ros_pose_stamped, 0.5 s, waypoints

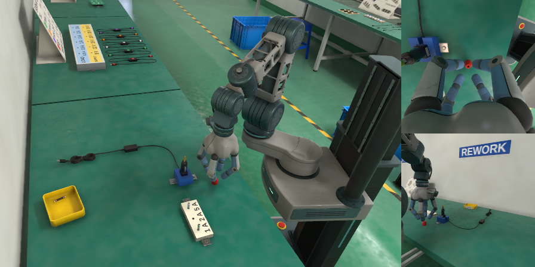R 370 72 852, 0 0 -100, -87 49 0, 32, tips 0 -26 158, 26 0 157, 0 25 158, -26 0 158. Base. Camera 565 812 1543, -14 -80 -58, -99 11 9
pose: {position: {x: 0.3703, y: 0.0720, z: 0.8516}, orientation: {x: 0.506, y: -0.863, z: -0.002, w: 0.000}}
gripper: {position: 0.0320}
thumb: {thumb_x: 0.0000, thumb_y: -0.0256, thumb_z: 0.1578}
index: {index_x: 0.0255, index_y: 0.0000, index_z: 0.1575}
middle: {middle_x: 0.0000, middle_y: 0.0254, middle_z: 0.1577}
ring: {ring_x: -0.0256, ring_y: 0.0000, ring_z: 0.1579}
base: {forward: 0.0000, left: 0.0000, turn_left: 0.000}

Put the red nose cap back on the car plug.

pose: {position: {x: 0.3706, y: 0.0722, z: 0.8225}, orientation: {x: 0.506, y: -0.863, z: -0.002, w: 0.000}}
gripper: {position: 0.0184}
thumb: {thumb_x: 0.0000, thumb_y: -0.0170, thumb_z: 0.1578}
index: {index_x: 0.0187, index_y: 0.0000, index_z: 0.1575}
middle: {middle_x: 0.0000, middle_y: 0.0181, middle_z: 0.1577}
ring: {ring_x: -0.0174, ring_y: 0.0000, ring_z: 0.1579}
base: {forward: 0.0001, left: 0.0000, turn_left: 0.000}
